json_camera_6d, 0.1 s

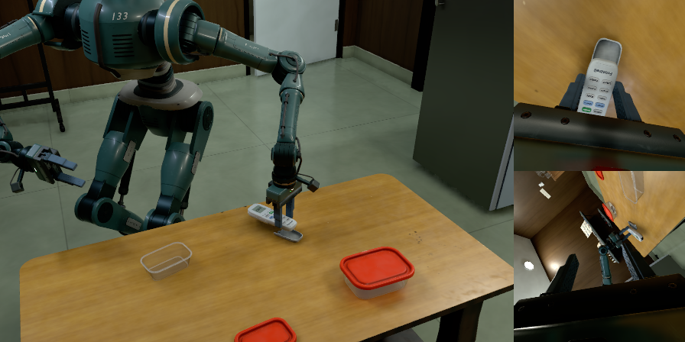R -477 10 1326, 94 29 -19, -1 57 82, 68. L 78 136 1440, 2 86 51, -61 41 -68, 44. Base. Camera 1385, -2 -87 -50
{"right": {"position": [-0.477, 0.010, 1.326], "rotation": [-0.349, 0.767, -0.538, -0.013, 0.570, 0.821], "gripper": 0.068}, "left": {"position": [0.078, 0.136, 1.440], "rotation": [0.792, 0.298, -0.533, -0.610, 0.412, -0.677], "gripper": 0.044}, "base": [0.000, 0.000, 0.000]}

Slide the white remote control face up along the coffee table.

{"right": {"position": [-0.476, 0.010, 1.326], "rotation": [-0.349, 0.767, -0.538, -0.015, 0.570, 0.822], "gripper": 0.068}, "left": {"position": [0.080, 0.136, 1.444], "rotation": [0.792, 0.298, -0.532, -0.610, 0.413, -0.676], "gripper": 0.033}, "base": [0.000, 0.000, 0.000]}
